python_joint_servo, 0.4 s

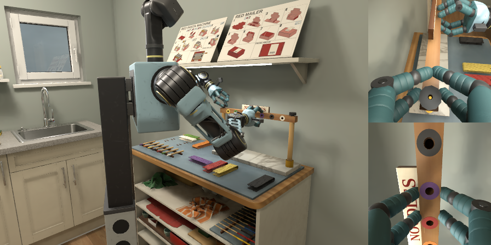R joints 41 -4 -65 75 -46 -34 -100, 601 185 1146, 86 50 1, 1 0 -100, 21, tips 19 -18 131, 19 19 131, -19 19 131, -19 -18 130. L joints 24 68 -4 84 112 -83 30, 518 393 1191, 39 -67 -63, -86 -51 0, 0, tips 19 9 126, 19 -3 123, -19 -18 130, -19 20 131. Torso joints 842. Base. Camera -85 -911 1368, 25 95 -20, 96 -26 -2
right.servo_j([0.722, -0.066, -1.142, 1.303, -0.807, -0.596, -1.751])
right.gripper.move(0.021)
right.move_thumb(0.019, -0.018, 0.131)
right.move_index(0.019, 0.019, 0.131)
right.move_middle(-0.019, 0.019, 0.131)
right.move_ring(-0.019, -0.018, 0.130)
left.servo_j([0.420, 1.195, -0.071, 1.458, 1.952, -1.441, 0.529])
left.gripper.move(0.000)
left.move_thumb(0.019, 0.009, 0.126)
left.move_index(0.019, -0.003, 0.123)
left.move_middle(-0.019, -0.018, 0.130)
left.move_ring(-0.019, 0.020, 0.131)
torso.move(0.842)
base.move(0.000, 0.000, 0.000)

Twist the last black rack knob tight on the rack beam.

right.servo_j([0.724, -0.063, -1.142, 1.297, -0.802, -0.590, -1.752])
right.gripper.move(0.006)
right.move_thumb(0.019, 0.012, 0.116)
right.move_index(0.020, -0.026, 0.098)
right.move_middle(-0.018, -0.025, 0.101)
right.move_ring(-0.018, 0.028, 0.092)
left.servo_j([-0.210, 1.156, 0.461, 2.079, 1.184, -1.104, 1.718])
left.gripper.move(0.044)
left.move_thumb(0.019, 0.030, 0.132)
left.move_index(0.019, -0.030, 0.131)
left.move_middle(-0.019, -0.033, 0.131)
left.move_ring(-0.019, 0.031, 0.131)
torso.move(0.840)
